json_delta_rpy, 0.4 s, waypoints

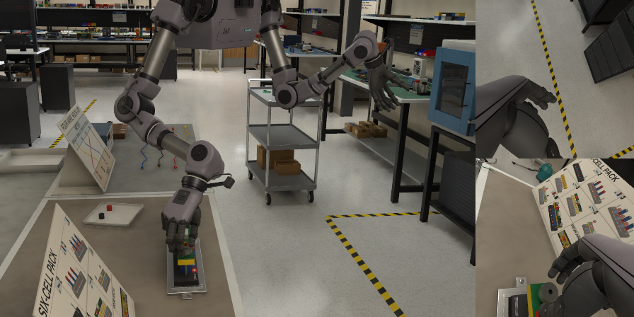R 308 -542 113, -1 0 -100, 10 -99 0, 36, tips 14 21 125, 23 72 125, 5 72 125, -11 40 64, -27 38 58. L 526 349 388, 81 -4 -59, 45 -61 66, 96, tips 15 12 123, 26 -105 124, 5 -106 125, -16 -106 122, -40 -102 103. Base. Camera 1031 -1407 672, -53 80 -29, 83 56 2

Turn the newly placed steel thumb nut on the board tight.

{"right": {"position": {"x": -0.9, "y": 1.2, "z": 0.2}, "rotation": {"roll": 0.3, "pitch": -0.5, "yaw": 51.1}, "thumb": {"thumb_x": 0.1, "thumb_y": -0.1, "thumb_z": 0.0}, "index": {"index_x": 0.4, "index_y": 0.0, "index_z": 0.0}, "middle": {"middle_x": 0.0, "middle_y": 0.2, "middle_z": 0.1}, "ring": {"ring_x": -0.1, "ring_y": 0.3, "ring_z": 1.5}, "little": {"little_x": -0.3, "little_y": 0.1, "little_z": 1.5}}, "left": {"position": {"x": 0.2, "y": -0.2, "z": 0.1}, "rotation": {"roll": 0.0, "pitch": -0.1, "yaw": 0.1}, "thumb": {"thumb_x": 0.0, "thumb_y": -0.1, "thumb_z": 0.0}}, "base": {"forward": 0.0, "left": 0.1, "turn_left": 0.0}}
